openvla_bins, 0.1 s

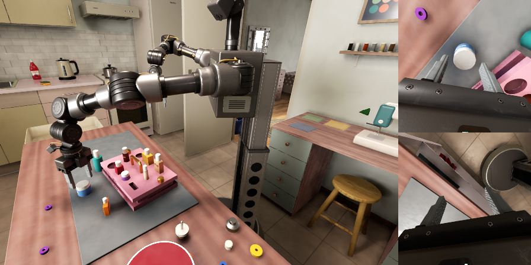R -265 -174 1224, -2 90 43, 100 -1 5, 80. L -463 185 750, -1 91 42, 37 -39 84, 64. Base. Camera 1413, 2 -90 -43

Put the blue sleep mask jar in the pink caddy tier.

128 128 128 128 128 128 185 127 130 130 128 128 128 148 128 128 128
